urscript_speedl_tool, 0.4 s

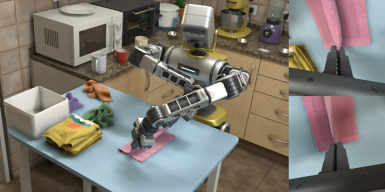R 164 840 1384, -47 88 8, -73 -44 52, 3. L 10 850 1218, -36 87 35, 27 45 -85, 4. Base. Camera 906, 3 46 89, 100 -6 0

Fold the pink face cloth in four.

speedl(in_tool([-0.010, -0.084, 0.042, -0.14, -0.01, -0.02]), a=5) # right
rq_move(241) # right
speedl(in_tool([0.032, 0.056, 0.024, 0.01, 0.00, -0.03]), a=5) # left
rq_move(255) # left
set_base([0.000, 0.000, 0.000])
